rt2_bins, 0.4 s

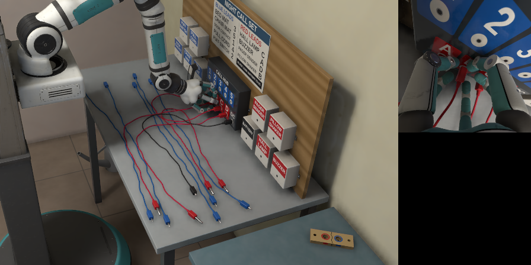R 688 35 64, 84 -3 -54, -21 -94 -27, 40, tips 0 -29 146, 19 -6 143, 16 22 145, -14 25 146, -26 -12 145. Base. Camera -97 -1507 1201, 35 72 -60, 92 -40 5

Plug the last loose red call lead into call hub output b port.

0 124 128 136 128 112 128 172 128 127 128 136 125 130 128 128 128 128 125 128 130 131 128 128 128 128
